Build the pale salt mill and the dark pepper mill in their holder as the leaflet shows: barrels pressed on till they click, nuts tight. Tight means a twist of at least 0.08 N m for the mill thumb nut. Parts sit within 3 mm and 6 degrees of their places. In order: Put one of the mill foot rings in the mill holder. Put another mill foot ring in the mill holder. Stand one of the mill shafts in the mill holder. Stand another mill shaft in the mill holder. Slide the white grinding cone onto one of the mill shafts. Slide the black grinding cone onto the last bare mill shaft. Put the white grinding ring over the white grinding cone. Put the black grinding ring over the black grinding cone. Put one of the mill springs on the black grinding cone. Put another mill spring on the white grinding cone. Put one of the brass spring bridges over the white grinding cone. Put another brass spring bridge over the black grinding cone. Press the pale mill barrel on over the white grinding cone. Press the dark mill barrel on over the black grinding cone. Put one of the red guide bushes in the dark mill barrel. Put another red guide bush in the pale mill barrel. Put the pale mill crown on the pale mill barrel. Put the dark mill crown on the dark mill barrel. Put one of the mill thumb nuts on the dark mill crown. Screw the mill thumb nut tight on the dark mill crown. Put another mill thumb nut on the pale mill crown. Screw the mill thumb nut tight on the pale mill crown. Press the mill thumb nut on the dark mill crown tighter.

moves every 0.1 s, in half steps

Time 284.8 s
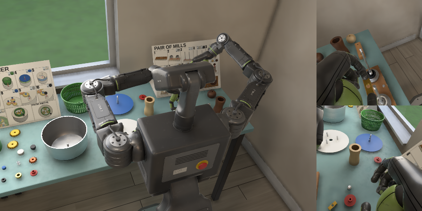C543 R567718546493591458401500516024t516520606i517574608m506544574r490540566l478539560e630688501 L546730490513592464407500464015t517474607i517434608m507455562r490457556l478458551e449690465

L503502487500502500500
L503500487500502500500
L502504490
L501506494
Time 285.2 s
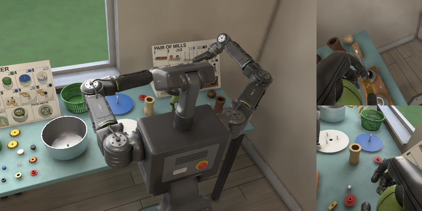C543 R567718546493591458401500516024t516520606i517574608m506544574r490540566l478539560e630688501 L547731488513592464406500465015t517474607i517434608m507455562r490457556l478458551e449691466

L499508496
L497508497
L499506498
L499502498
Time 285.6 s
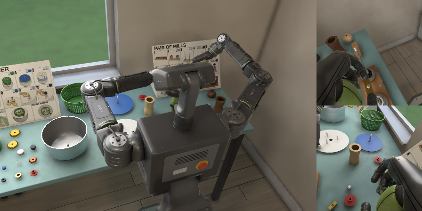C543 R567718546493591458401500516024t516520606i517574608m506544574r490540566l478539560e630688501 L547733488513592464406500465015t517474607i517434608m507455562r490457556l478458551e449692465

hold
hold
L500512497
L502528499
